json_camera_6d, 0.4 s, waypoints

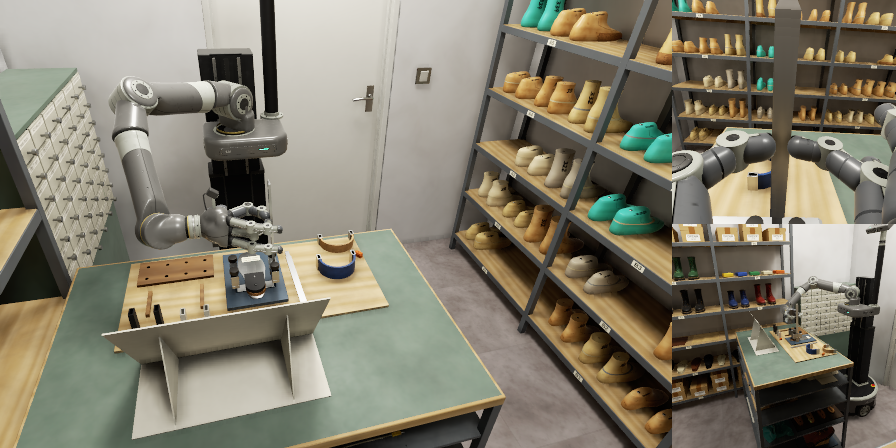R -175 -11 1123, 96 -10 25, 27 53 -81, 10, tips 0 -20 159, 30 95 176, 0 13 161, -30 95 176. Base. Camera 858, 4 -84 -55
{"arm": {"position": [-0.175, -0.011, 1.123], "rotation": [0.054, -0.842, -0.536, 0.265, 0.530, -0.806], "gripper": 0.010, "thumb": [0.000, -0.020, 0.159], "index": [0.030, 0.095, 0.176], "middle": [0.000, 0.013, 0.161], "ring": [-0.030, 0.095, 0.176]}, "base": [0.000, 0.000, 0.000]}

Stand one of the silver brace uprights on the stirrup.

{"arm": {"position": [-0.175, -0.008, 1.124], "rotation": [0.062, -0.841, -0.538, 0.269, 0.533, -0.802], "gripper": 0.000, "thumb": [0.000, -0.011, 0.154], "index": [0.030, 0.095, 0.176], "middle": [0.000, -0.001, 0.153], "ring": [-0.030, 0.096, 0.175]}, "base": [0.000, 0.000, 0.000]}
